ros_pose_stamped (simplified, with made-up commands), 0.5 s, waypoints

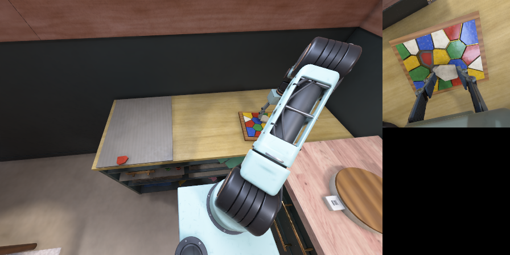R 492 -393 899, 0 0 -100, 16 99 0, 61. Base. Head -6 54. Camera -8 128 1540, 58 -6 -81, -10 -100 0
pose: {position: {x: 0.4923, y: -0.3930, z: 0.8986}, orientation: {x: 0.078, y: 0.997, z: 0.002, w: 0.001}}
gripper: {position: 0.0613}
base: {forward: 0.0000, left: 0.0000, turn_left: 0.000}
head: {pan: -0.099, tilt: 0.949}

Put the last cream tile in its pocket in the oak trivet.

pose: {position: {x: 0.4911, y: -0.4165, z: 0.8874}, orientation: {x: 0.071, y: 0.997, z: -0.003, w: 0.001}}
gripper: {position: 0.0516}
head: {pan: -0.101, tilt: 0.946}
